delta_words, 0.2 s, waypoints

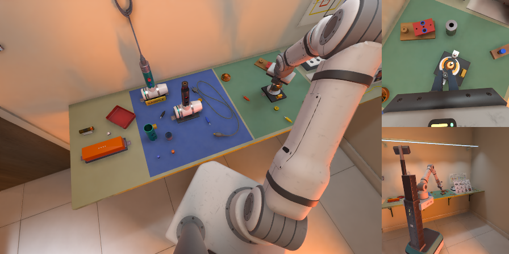R 442 643 594, 28 90 34, 77 0 -64, 11. Base. Head 28 63. Camera 739, 0 89 45, 100 0 0

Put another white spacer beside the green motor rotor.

R down 6 tipaway 0 close 11 B500500500
